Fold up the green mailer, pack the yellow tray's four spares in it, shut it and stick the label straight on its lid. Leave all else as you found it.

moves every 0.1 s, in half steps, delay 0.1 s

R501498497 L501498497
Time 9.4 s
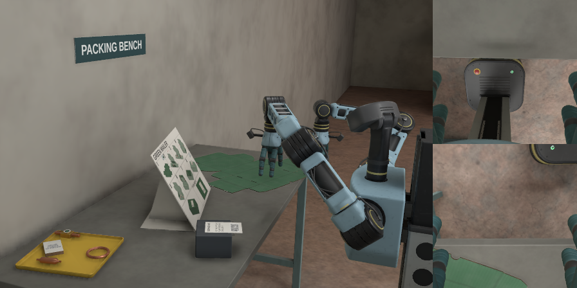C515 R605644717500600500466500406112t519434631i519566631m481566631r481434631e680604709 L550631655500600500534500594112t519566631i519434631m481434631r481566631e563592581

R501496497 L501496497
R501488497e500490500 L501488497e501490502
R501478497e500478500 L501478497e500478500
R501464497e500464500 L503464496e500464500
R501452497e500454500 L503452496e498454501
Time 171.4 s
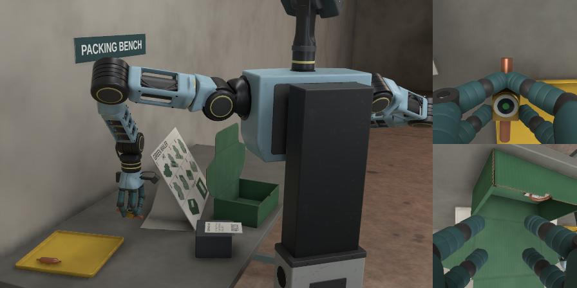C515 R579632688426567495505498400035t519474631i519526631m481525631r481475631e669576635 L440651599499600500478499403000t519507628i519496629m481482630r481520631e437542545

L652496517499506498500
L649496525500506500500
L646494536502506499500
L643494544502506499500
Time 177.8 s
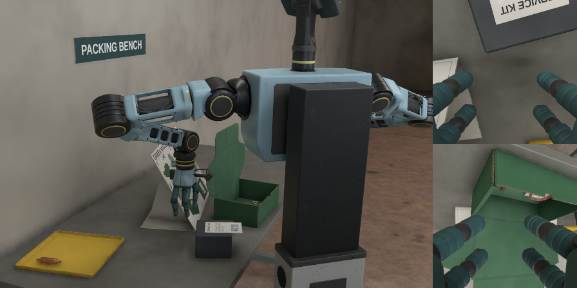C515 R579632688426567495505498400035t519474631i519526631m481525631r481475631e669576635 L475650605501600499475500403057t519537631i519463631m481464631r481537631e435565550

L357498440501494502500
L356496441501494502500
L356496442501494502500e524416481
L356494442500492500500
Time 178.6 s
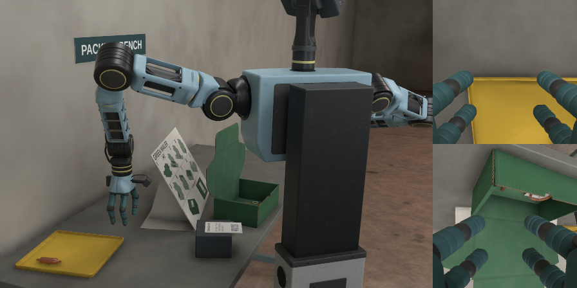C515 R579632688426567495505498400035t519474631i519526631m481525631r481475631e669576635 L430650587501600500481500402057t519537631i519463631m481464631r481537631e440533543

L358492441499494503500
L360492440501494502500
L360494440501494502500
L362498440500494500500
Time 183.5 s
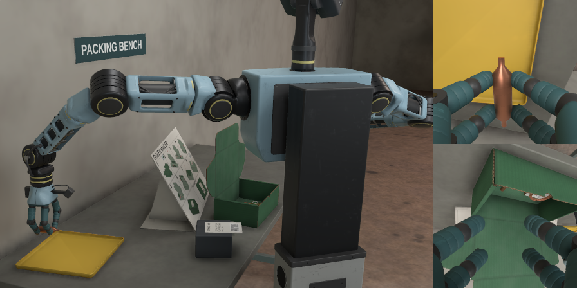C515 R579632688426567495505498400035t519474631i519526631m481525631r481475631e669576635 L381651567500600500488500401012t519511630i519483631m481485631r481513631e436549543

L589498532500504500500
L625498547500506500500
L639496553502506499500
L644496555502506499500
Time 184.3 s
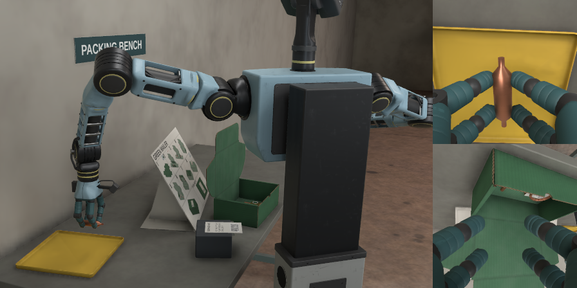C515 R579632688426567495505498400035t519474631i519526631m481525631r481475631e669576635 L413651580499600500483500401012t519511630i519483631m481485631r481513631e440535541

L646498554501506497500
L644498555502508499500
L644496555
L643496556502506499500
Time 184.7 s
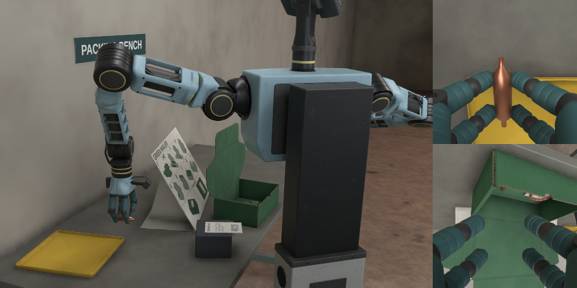C515 R579632688426567495505498400035t519474631i519526631m481525631r481475631e669576635 L435651589500600500480500402012t519511630i519483631m481485631r481513631e439534543

L643494556502506499500
L640494555502506499500
L640494555502506499500
L640494555502506499500
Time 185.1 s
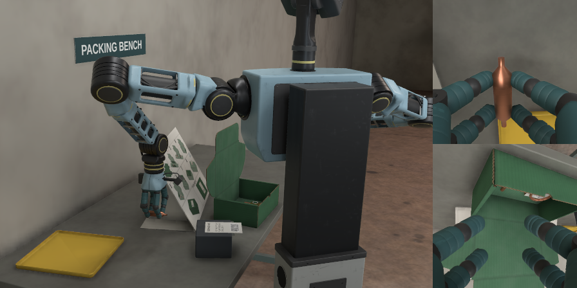C515 R579632688426567495505498400035t519474631i519526631m481525631r481475631e669576635 L458650598500600500476500403012t519511630i519483631m481485631r481513631e436544546

L642494554502506499500
L642492554502506499500t500486494m500524488r500478489e516672555
L641492557502506499500
L638490560502506499500
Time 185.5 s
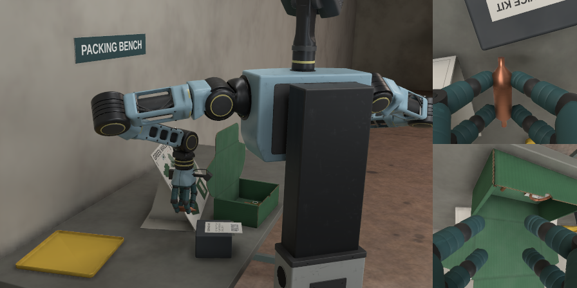C515 R579632688426567495505498400035t519474631i519526631m481525631r481475631e669576635 L480650607500600500473500404012t519511630i519483631m481485631r481513631e435567551

L638490565500508500500
L633490572500508500500
L629490581500508500500
L620488590502508499500
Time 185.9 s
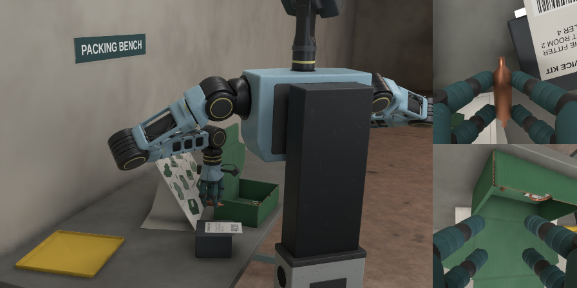C515 R579632688426567495505498400035t519474631i519526631m481525631r481475631e669576635 L501649617500600500470500405012t519511631i519483631m481485631r481513631e445593566

L611488600502508499500
L601486610502508499500
L593488616
L584488625502506499500
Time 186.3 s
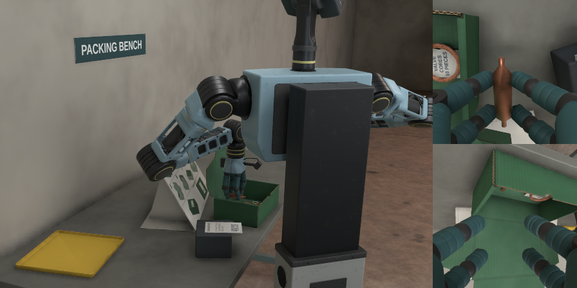C515 R579632688426567495505498400035t519474631i519526631m481525631r481475631e669576635 L519647633500600500466500406012t519511631i519483631m481485631r481513631e461606586

L574488631502508499500
L563488636504508498500
L554494637
L540522619504506498500
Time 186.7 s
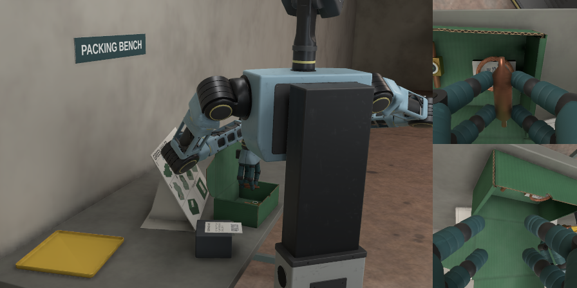C515 R579632688426567495505498400035t519474631i519526631m481525631r481475631e669576635 L532646653500600499462499407012t519511631i519483631m481485631r481513631e476605603

L529554593
L516586557
L506606528
L500618509
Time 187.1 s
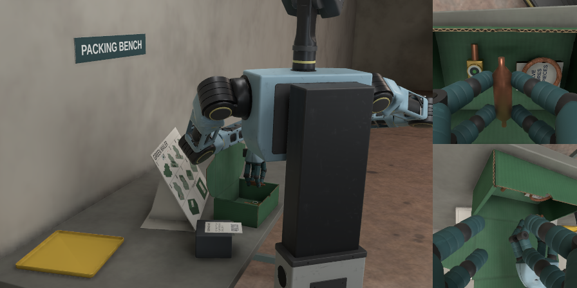C515 R579632688426567495505498400035t519474631i519526631m481525631r481475631e669575635 L538652670500600499460499408012t519511631i519483631m481485631r481513631e487601613

L496618502
L495600498
L495574496
L495544496
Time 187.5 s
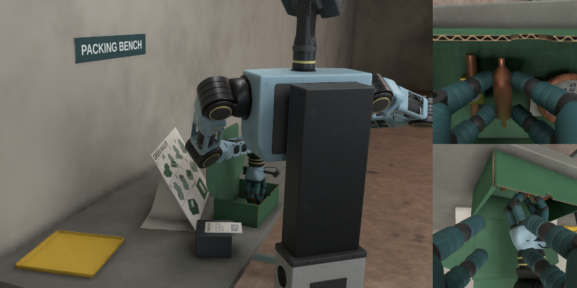C515 R579632688426567495505498400035t519474631i519526631m481525631r481475631e669575635 L538669672500600500460500408012t519511631i519483631m481485631r481513631e492604611

hold
hold
hold
hold
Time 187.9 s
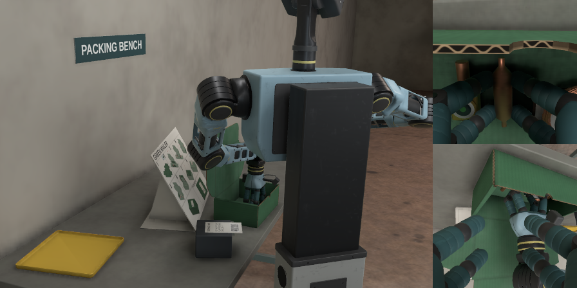C515 R579632688426567495505498400035t519474631i519526631m481525631r481475631e669576635 L538675672500600500460500408012t519511631i519484631m481485631r481513631e494605610

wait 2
L497500499
L496500497
hold
L496500497
Li500525487
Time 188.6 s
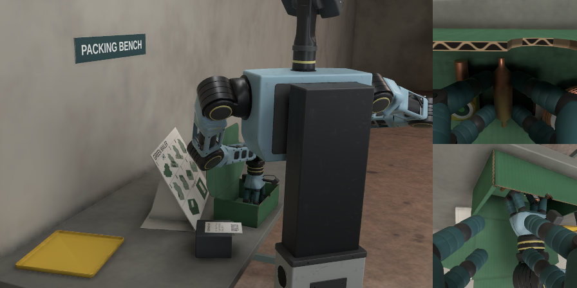C515 R579632688426567495505498400035t519474631i519526631m481525631r481475631e669576635 L538675672500600501460501408012t519511631i519484631m481485631r481513631e493605610

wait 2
Lt500493497i500513495m500513495r500488495
Lt500499500i500499500m500499500r500499500
Lt500502500i500498500m500498500r500502500
Lt500504500i500496500m500496500r500504500
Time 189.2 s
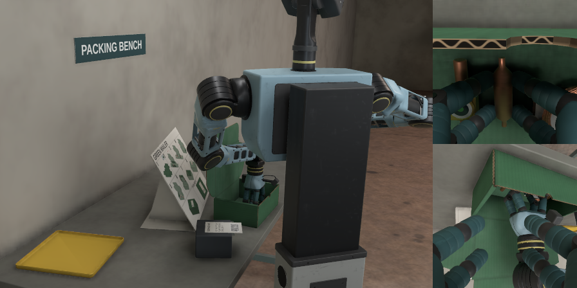C515 R579632688426567495505498400035t519474631i519526631m481525631r481475631e669576635 L538675672500600500460501408013t519512631i519483631m481484631r481514631e493605610

Lt500508500i500494500m500494500r500507500
Lt500508500m500493500r500507500
Lt500505500i500499500m500495500r500504500
Lm500498500
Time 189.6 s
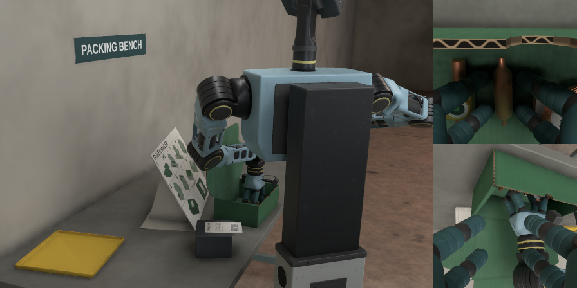C515 R579632688426567495505498400035t519474631i519526631m481525631r481475631e669576635 L538675672500600501460501408026t519520631i519477631m481479631r481520631e493605610

Li500502500
hold
L499474498e491490509
L499430498
L499390498m500502500
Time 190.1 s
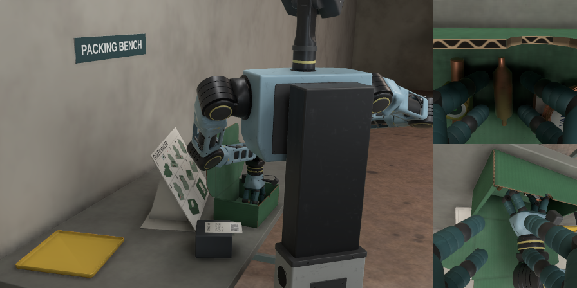C515 R579632688426567495505498400035t519474631i519526631m481525631r481475631e669576635 L538675672500600500460501408027t519521631i519478631m481477631r481521631e493605610

L498366496
L497366490498516501500
L499380480498540501500
L501402472498564501500
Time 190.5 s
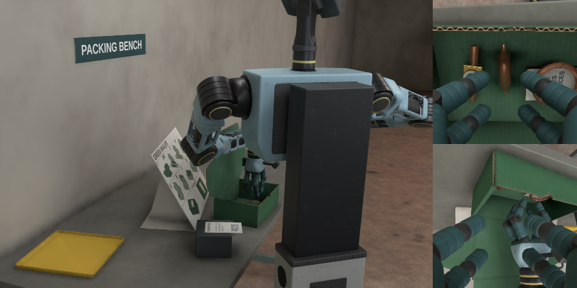C515 R579632688426567495505498400035t519474631i519526631m481525631r481475631e669575635 L538656671501600501459501409027t519522631i519478631m481478631r481521631e488601612

L502424465498580501500
L501442463498586501500
L500450462498590501500
L501462468500576500500
